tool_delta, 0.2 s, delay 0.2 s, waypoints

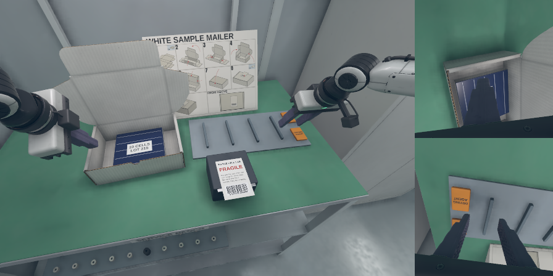R 281 432 462, -10 91 40, -99 -4 -16, 54. L -313 384 327, -2 91 42, -26 -41 88, 0. Base. Head 0 48. Camera 1372, 0 74 67, 100 0 0

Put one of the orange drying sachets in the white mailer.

R506449514504499501500 L500500500 B500500500 E499498
